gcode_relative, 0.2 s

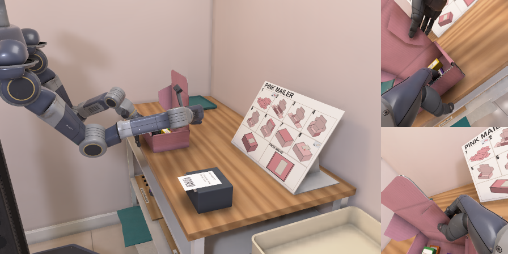R 655 -13 998, -1 94 -34, 100 1 1, 1, tips 16 30 123, 21 46 124, 4 47 125, -12 48 120, -27 49 110. L 479 14 867, 0 0 -100, -100 7 0, 51, tips 15 -14 125, 20 -81 125, 4 -78 125, -12 -80 121, -28 -81 109. Base. Camera 241 -1146 1419, 33 87 -38, 94 -35 0

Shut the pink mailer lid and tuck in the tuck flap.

T1 G91 G1 X1.2 Y-2.4 Z0.2 A0.0 B0.0 C0.0 S0.0
T1 M100 (thumb) -2.1 -27.1 11.5
T1 M100 (index) 1.7 18.2 9.5
T1 M100 (middle) -1.8 11.3 5.1
T1 M100 (ring) -0.7 4.9 2.1
T2 G91 G1 X0.0 Y0.0 Z0.0 A0.0 B0.0 C0.0 S50.0
